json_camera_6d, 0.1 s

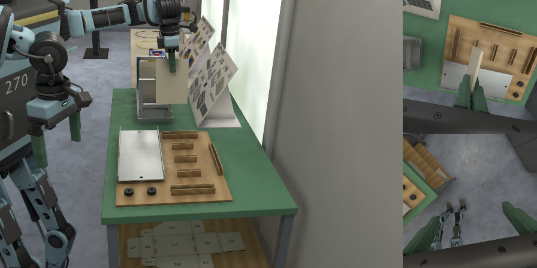R -303 29 890, -5 89 45, -31 42 -86, 110. L -100 -229 1452, 4 89 46, 15 45 -88, 2. Base. Camera 772, 5 -89 -45
{"right": {"position": [-0.303, 0.029, 0.890], "rotation": [0.950, 0.181, -0.253, -0.307, 0.416, -0.856], "gripper": 0.110}, "left": {"position": [-0.100, -0.229, 1.452], "rotation": [0.988, -0.101, 0.116, 0.149, 0.447, -0.882], "gripper": 0.002}, "base": [0.000, 0.000, 0.000]}

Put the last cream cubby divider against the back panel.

{"right": {"position": [-0.303, 0.031, 0.891], "rotation": [0.950, 0.183, -0.251, -0.307, 0.415, -0.856], "gripper": 0.110}, "left": {"position": [-0.118, -0.266, 1.483], "rotation": [0.988, -0.095, 0.118, 0.149, 0.452, -0.880], "gripper": 0.000}, "base": [0.000, 0.000, 0.000]}
